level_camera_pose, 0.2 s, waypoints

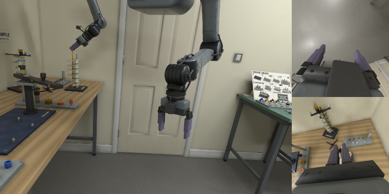R -539 82 1317, -73 68 -6, -8 1 100, 13. L 134 292 572, 9 99 -6, -79 11 60, 94. Base. Camera 1213, 3 29 96, 99 -11 0
R365521579427568494492501600013 L534573393509599494421511560094 B500500500

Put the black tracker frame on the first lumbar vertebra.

R365526579427568494493500600000
